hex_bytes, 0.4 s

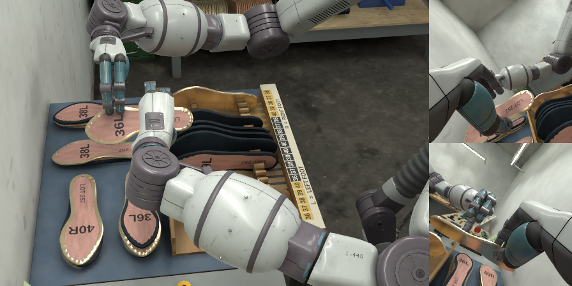R -202 799 1034, 7 71 -70, 6 -71 -71, 3, tips 22 45 153, 29 68 154, 6 68 154. L -107 795 983, -10 69 72, 6 72 -69, 56, tips 22 -19 153, 30 -95 155, 6 -96 155. Base. Camera 993, 0 66 75, 100 -1 0

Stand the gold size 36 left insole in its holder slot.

8AC88289B8A07D4800FFF80080080080080080080080080077CAE051666480A7F070D7FA8138008007EA8008007E6800800800800
